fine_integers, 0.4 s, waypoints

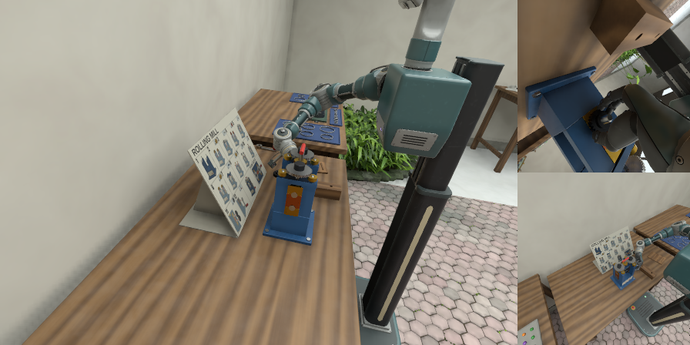R 321 74 872, -1 100 -2, -90 -1 -43, 33, tips 14 21 124, 25 69 126, 5 70 125, -10 43 56, -22 42 51. Base. Camera 306 910 1362, 15 -86 -49, -97 -22 8
32113,7384,87234,-14056,8839,8767,3298,1408,2145,12427,2540,6869,12568,525,7016,12487,-992,4314,5603,-2202,4223,5092,0,0,0

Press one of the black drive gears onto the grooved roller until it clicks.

32069,8771,87311,-14048,8843,8766,1819,2008,6145,10927,2130,4648,11845,521,5177,11796,-1003,4338,5599,-2168,4224,5082,-2,-59,-21
